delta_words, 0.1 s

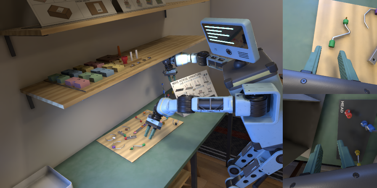R 204 709 1819, 20 98 0, -89 18 42, 32. L -56 848 1218, -50 75 -42, -64 0 77, 36. Base. Camera 916, -5 40 92, 99 12 0

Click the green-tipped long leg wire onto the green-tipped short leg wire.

R right 1 L right 1 tipaway 0 B504506493
